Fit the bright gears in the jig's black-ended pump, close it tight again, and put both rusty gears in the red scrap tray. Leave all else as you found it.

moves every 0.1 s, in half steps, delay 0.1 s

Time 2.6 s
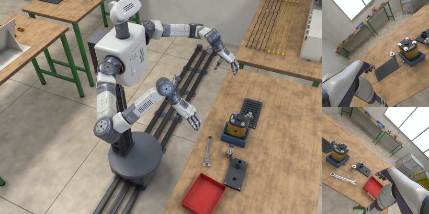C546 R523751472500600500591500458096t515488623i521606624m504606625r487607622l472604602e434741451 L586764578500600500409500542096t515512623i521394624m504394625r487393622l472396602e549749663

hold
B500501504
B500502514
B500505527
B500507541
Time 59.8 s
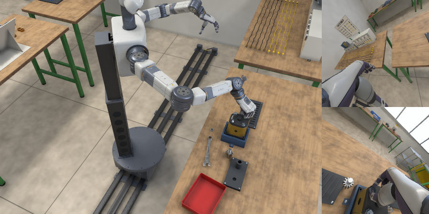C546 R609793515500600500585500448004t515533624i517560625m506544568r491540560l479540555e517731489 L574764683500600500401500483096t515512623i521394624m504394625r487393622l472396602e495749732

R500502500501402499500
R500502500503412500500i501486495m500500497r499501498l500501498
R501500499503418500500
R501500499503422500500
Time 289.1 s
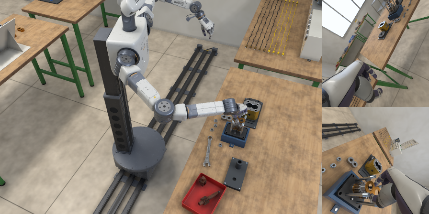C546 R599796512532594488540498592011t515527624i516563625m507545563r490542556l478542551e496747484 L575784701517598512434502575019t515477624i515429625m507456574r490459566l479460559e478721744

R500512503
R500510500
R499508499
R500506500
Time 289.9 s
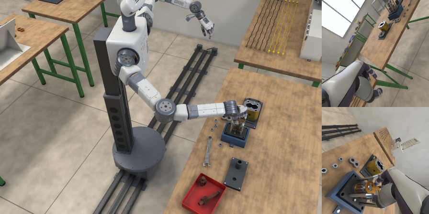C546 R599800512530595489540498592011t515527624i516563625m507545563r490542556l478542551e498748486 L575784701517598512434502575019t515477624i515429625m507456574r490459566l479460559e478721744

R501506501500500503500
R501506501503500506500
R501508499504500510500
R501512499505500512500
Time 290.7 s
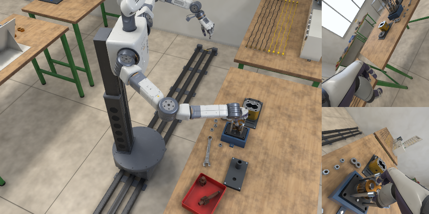C546 R599803511523597492540498591007t516531623i516560625m507545563r490543556l478542551e501749489 L575784701517598512434502575019t515477624i515429625m507456574r490459566l479460559e478721744

R500498503
hold
Rt500506499
R499498501
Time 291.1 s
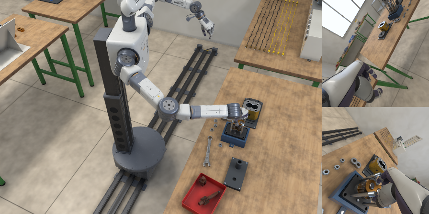C546 R599803512522597492540498591006t516531623i516559625m507545563r490543556l478542551e501749489 L575784701517598512434502575019t515477624i515429625m507456574r490459566l479460559e478721744

hold
Ri500497499
Rt500503499i500498499
Rt500499500i500501500
Rt500497500i500502500
Rt500496500i500504500
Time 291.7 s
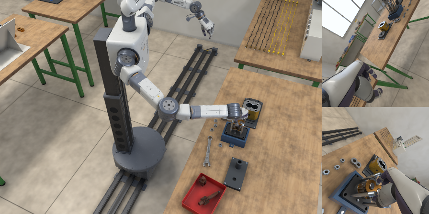C546 R599803511522597492540498591007t516531624i516559624m507545563r490543556l478542551e501749489 L575784701517598512434502575019t515477624i515429625m507456574r490459566l479460559e478721744

Ri500504500
R499500501t500498500
hold
hold
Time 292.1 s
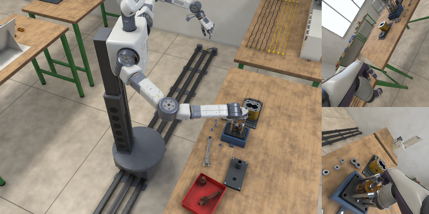C546 R599803512523597492540498591013t515526624i516564625m507545563r490543556l478542551e501749489 L575784701517598512434502575019t515477624i515429625m507456574r490459566l479460559e478721744

R500488500
R500468500
R501442499
R499424499t500501500
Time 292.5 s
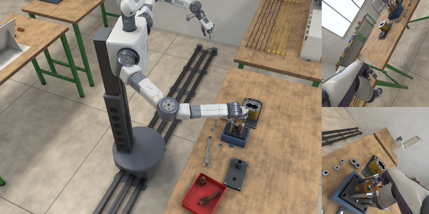C546 R599802512522597492540498591014t515525624i516565625m507545563r490543556l478542551e501748489 L575784701517598512434502575019t515477624i515429625m507456574r490459566l479460559e478721744

R500424500i500502500m500499505r500498504l500498504
R500442500t500500501i500503501m500499506l500499503
R501464499t500499501m499500506r500498507l501498505
R501480499i499502500m499500503l500500503
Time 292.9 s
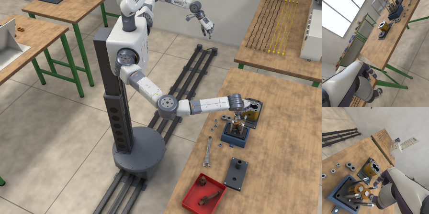C546 R599787512523597492540498591014t516526624i516566625m507544567r490541559l478541553e501743487 L575784701517598512434502575019t515477624i515429625m507456574r490459566l479460559e478721744

R501488499m500500502r500500504l500500503
Rm500500502r500500502l500500502
Rm500500502r500500502l501499503
Rm500500502
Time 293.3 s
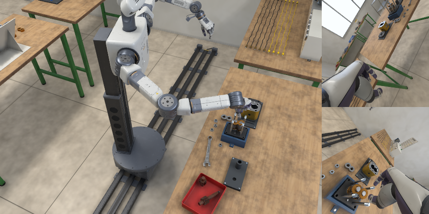C546 R599784512523597492540498591016t515525625i515568625m506544571r490540564l478540557e501742487 L575784701517598512434502575019t515477624i515429625m507456574r490459566l479460559e478721744

Rm500500502
Rm500500502r500500501
Rm500500502
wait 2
R512520495t499506500i500496501
R523538490
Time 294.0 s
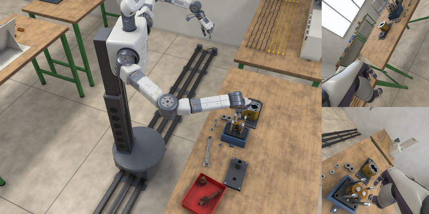C546 R599784512523597492540498591016t515525625i515569625m507543574r490540566l479539560e501742487 L575784701517598512434502575019t515477624i515429625m507456574r490459566l479460559e478721744

R529550487t500506500i501495500
R529544487t500506500i501493500
R520532490t500505500i500493500
R512518495t500505500i500494500
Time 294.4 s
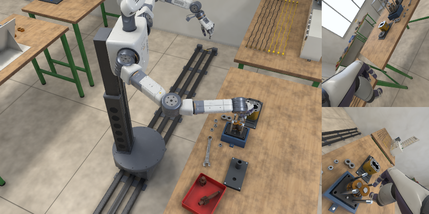C546 R604792509522597492540498591006t515532625i516563626m507544574r490540566l479539560e506745492 L575784701517598512434502575019t515477624i515429625m507456574r490459566l479460559e478721744

Rt500506500i501493500
R501502499t500505500i501493500
Rt500506499i501494499
Rt500506498i501493498r500500499
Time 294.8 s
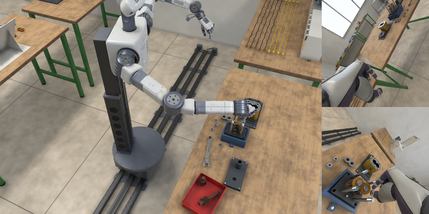C546 R606795509523597492540498591000t515539625i516555626m506544574r490540566l479539560e508745495 L575784701517598512434502575019t515477624i515429625m507456574r490459566l479460559e478721744

Rt501510497i502490497m500500497r500500497l500500498
Rt500505499i500496499l500500497
Ri500497499m500500497r500500498
Ri500498499m500500499
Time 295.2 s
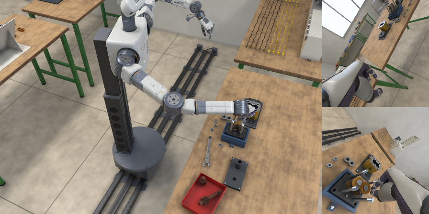C546 R606795508523597492540498591000t515540625i517550625m506544572r490540564l479539558e508745495 L575784701517598512434502575019t515477624i515429625m507456574r490459566l479460559e478721744

hold
Rt500503499i501500500m500500501r500500501l500500501
Rt500503499i500501500m500500502l500500502
R500502500t500503499i500502500m500500502r500500502
R500506500m500500502
R500512500e500498500
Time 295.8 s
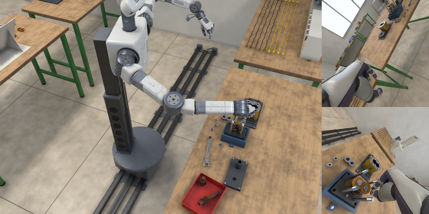C546 R606795508523597492540498591000t514539625i517551625m506544573r491540565l478539559e508745495 L575784701517598512434502575019t515477624i515429625m507456574r490459566l479460559e478721744

R500514500i500501500l500500501
R501512499r500500501
R500512500
R499512499
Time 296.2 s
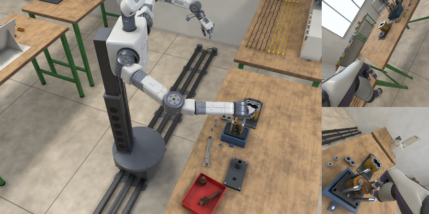C546 R606797509523597492540498592000t514539625i517551625m506544574r491540566l478539559e508746495 L575784701517598512434502575019t515477624i515429625m507456574r490459566l479460559e478721744

R499514499
R500514497
R500514497t500503499
R500514497
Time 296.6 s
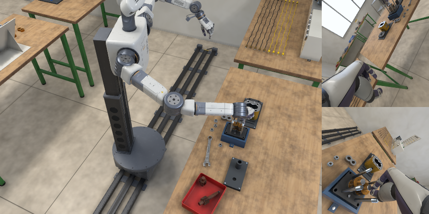C546 R606799509523597492540498591000t515539625i517551625m506544574r491540566l478539560e508747495 L575784701517598512434503575019t515477624i515429625m507456574r490459566l479460559e478721744

R501502499
Rt500504499i499500500
Ri499499500
R500502497500500500500t501508497i501495498
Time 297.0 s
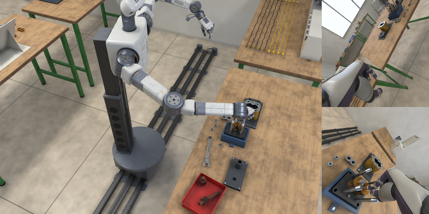C546 R606799509523597492540498591000t515540625i517551626m507544574r491540566l478539560e508747495 L575784701517598512434502575019t515477624i515429625m507456574r490459566l479460559e478721744

Rt501511497i502491497m500500497r500500497l501500497
Rt501511496i502490496
R500496497t501507498i501493498m500500497r500500497
R499482499t501505498i501495498m500500497r500500497l500500498
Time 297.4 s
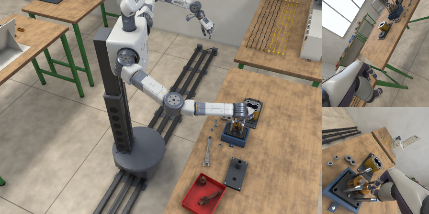C546 R606799509523597492541498591000t515542624i517552626m507544571r491540563l479539557e508747495 L575784701517598512434502575019t515477624i515429625m507456574r490459566l479460559e478721744

R500468500i501494498m500500497l500500498
R500464500t500504498i500496498m500500497r499501498l500501498
R500470500t500501499i499502500m500500501r499501500l500501500
R500480500m500500503r500500503l500500502
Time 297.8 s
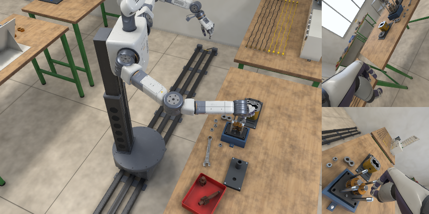C546 R606794508523597492541498591000t514539625i517550625m507544568r490541560l479540555e508745494 L575784701517598512434502575019t515477624i515429625m507456574r490459566l479460559e478721744

R501488501t500503499i500501500m500500504r500500504l500499503
R501494501t500505499
R500498500
Rt500504499
